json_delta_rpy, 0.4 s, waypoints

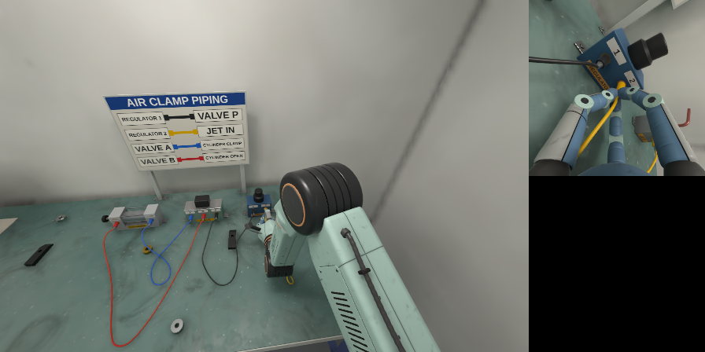R 601 120 897, 97 0 -25, 13 -87 48, 0, tips 0 -6 147, 8 5 146, -8 2 147. Base. Head -7 38. Camera 56 199 1522, 79 -10 -61, -13 -99 0

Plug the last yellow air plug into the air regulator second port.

{"arm": {"position": {"x": 21.7, "y": -1.3, "z": 0.3}, "rotation": {"roll": 0.1, "pitch": -0.1, "yaw": -0.1}, "grip": 0.05, "thumb": {"thumb_x": 0.0, "thumb_y": 16.2, "thumb_z": -8.4}, "index": {"index_x": -18.5, "index_y": -11.2, "index_z": -11.5}, "middle": {"middle_x": 19.8, "middle_y": -8.9, "middle_z": -12.3}}, "base": {"forward": 0.2, "left": 0.0, "turn_left": 0.0}}
